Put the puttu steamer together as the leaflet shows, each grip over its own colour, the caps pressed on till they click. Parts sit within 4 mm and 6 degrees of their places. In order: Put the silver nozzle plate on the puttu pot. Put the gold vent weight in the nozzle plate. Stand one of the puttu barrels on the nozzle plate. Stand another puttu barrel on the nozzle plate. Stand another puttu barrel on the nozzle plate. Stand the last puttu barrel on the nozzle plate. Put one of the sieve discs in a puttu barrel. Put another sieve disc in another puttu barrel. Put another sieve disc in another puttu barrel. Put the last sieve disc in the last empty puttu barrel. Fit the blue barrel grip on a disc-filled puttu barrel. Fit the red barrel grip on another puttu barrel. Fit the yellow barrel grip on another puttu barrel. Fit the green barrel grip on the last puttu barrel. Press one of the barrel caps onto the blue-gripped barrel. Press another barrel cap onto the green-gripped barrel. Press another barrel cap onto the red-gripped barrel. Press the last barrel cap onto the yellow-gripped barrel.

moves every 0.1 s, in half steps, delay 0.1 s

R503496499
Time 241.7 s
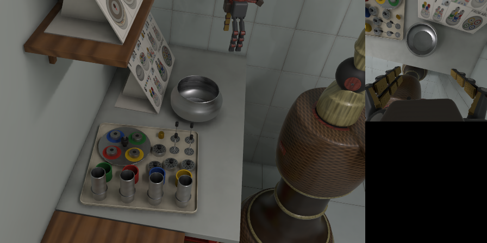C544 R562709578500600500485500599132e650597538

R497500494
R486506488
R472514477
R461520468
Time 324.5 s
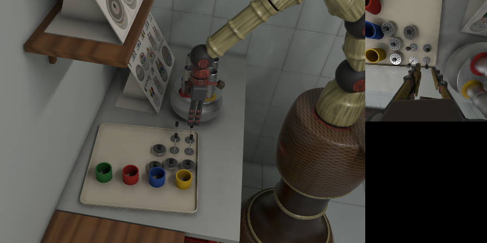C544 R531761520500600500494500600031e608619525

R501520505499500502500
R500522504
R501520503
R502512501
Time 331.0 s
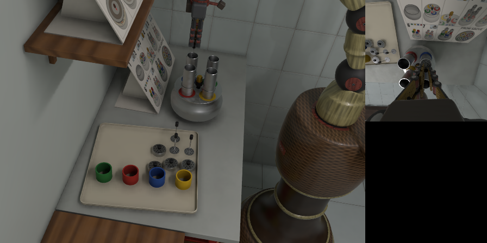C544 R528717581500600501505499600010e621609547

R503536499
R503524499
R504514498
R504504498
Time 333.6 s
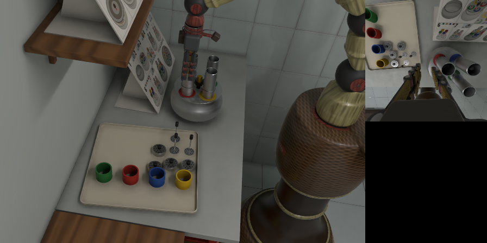C544 R522726539499600500508500600031e618610534

R481570425497502501500
R483580437
R489588455499502502500
R494588471
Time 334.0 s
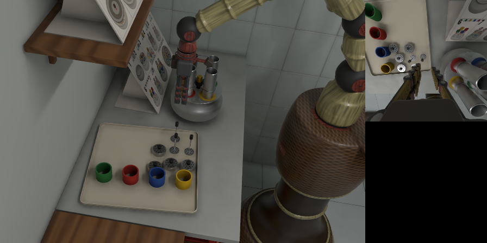C544 R517742524500600500509500600031e609616528

R497578485
R501564494
R503544499
R503526502
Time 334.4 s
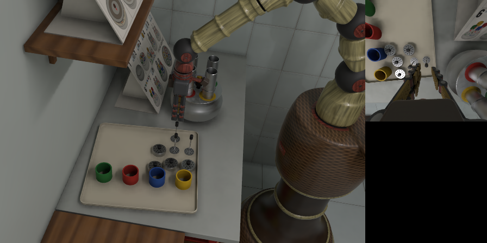C544 R516758520499600500510500600031e601623525

R501512503
R501502503
hold
hold
hold
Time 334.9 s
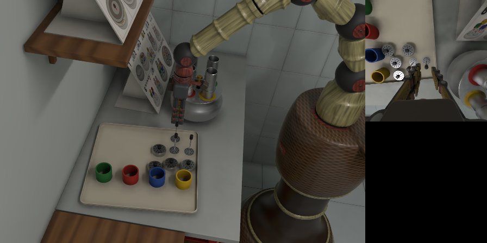C544 R516761521499600500510500600031e600625525

hold
R502498504
R501498505
hold
R502496501
hold
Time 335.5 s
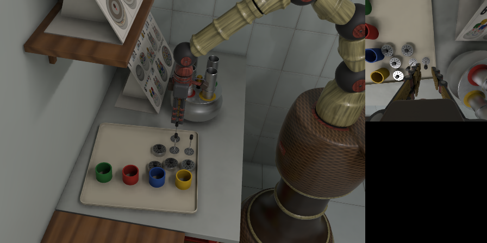C544 R516761521499600500510500600031e600625526

R502496501500500500492
R502502501
R499510502
R499518502499500497500
R499522502
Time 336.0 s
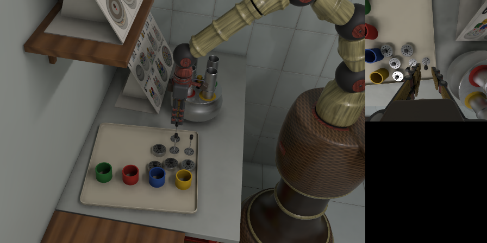C544 R516763521499600500510500600030e599626526

R501520503500500500490
R502514501
hold
hold
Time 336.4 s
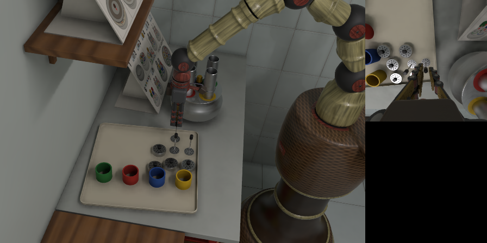C544 R516767521500600500510500600017e596628526

R502498501500500500483
hold
hold
hold
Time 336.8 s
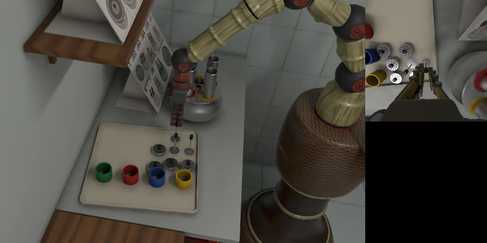C544 R516767521500600500510500600012e596629526

hold
hold
hold
hold
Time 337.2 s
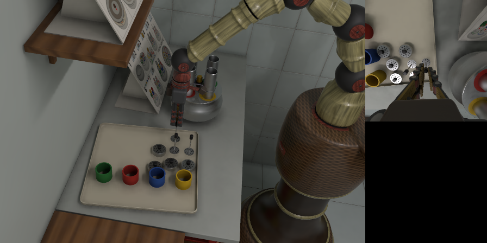C544 R516767521500600500510500600011e596629526

R502482501
R502464501502500501500
R502442504
R505428503
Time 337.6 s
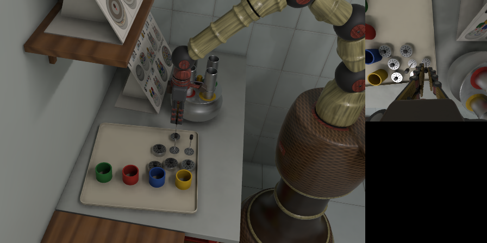C544 R516763521500600501510500600011e598627526

R504408505
R507396508
R510388515
R516388521
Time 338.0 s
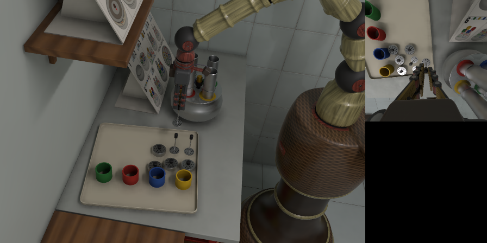C544 R517743522499600501510499600011e606619526

R520390530
R524394539
R531402550
R538410559
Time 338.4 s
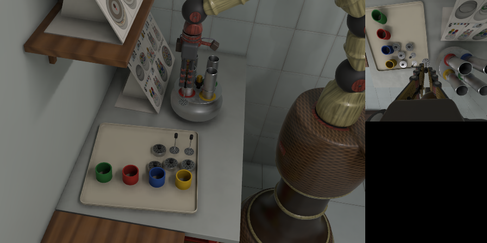C544 R521721529499600500510500600011e617610529

R545420570
R550428577
R554440584500498500500
R554450586
